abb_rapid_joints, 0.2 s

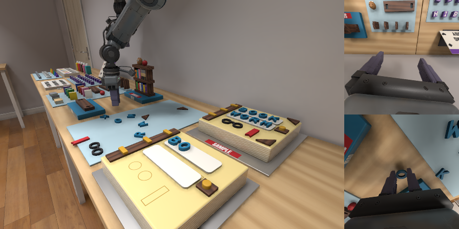R joints 62 10 -117 102 -63 -34 23, 241 -25 34, 0 0 -100, -38 -92 0, 30. L joints -48 129 19 110 -49 12 138, 429 406 267, 0 0 -100, 0 100 0, 94. Torso joints 772. Base. Camera 89 -811 287, 45 80 -39, 87 -50 -1
T_ROB_R: MoveAbsJ [61.7,10.2,-117.5,101.7,-62.9,-33.6,22.7], vmax, fine, tool0;
T_ROB_R: g_MoveTo 29.8;
T_ROB_L: MoveAbsJ [-48.1,128.7,18.9,110.4,-48.6,11.9,137.5], vmax, fine, tool0;
T_ROB_L: g_MoveTo 94.0;
Set_torso [771.6];
Set_base [0.0,0.0,0.0];

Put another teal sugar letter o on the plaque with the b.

T_ROB_R: MoveAbsJ [63.7,17.6,-117.0,108.8,-63.6,-34.6,25.6], vmax, fine, tool0;
T_ROB_R: g_MoveTo 25.8;
T_ROB_L: MoveAbsJ [-48.2,128.8,19.0,110.4,-48.5,11.8,137.7], vmax, fine, tool0;
